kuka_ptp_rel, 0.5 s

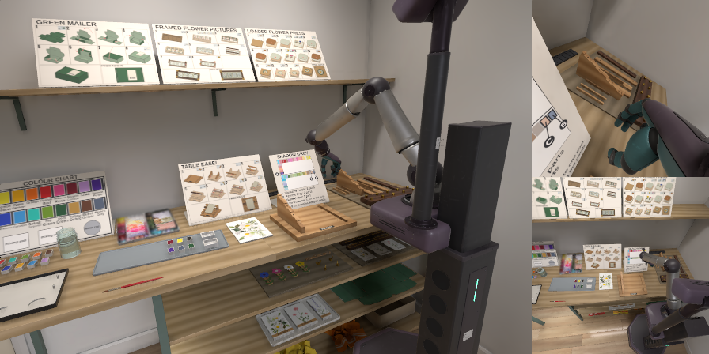R joints -17 35 1 89 -41 67 131, 574 35 167, 13 1 -99, 0 -100 -1, 36, tips 15 22 124, 24 72 125, 6 72 125, -10 40 66, -21 39 60. Torso joints 690. Base. Camera -625 897 580, 88 -38 -27, -40 -91 -4

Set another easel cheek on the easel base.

GRIP(35.3)
SET_base({forward 2.2, left -91.3, turn_left 0.10})
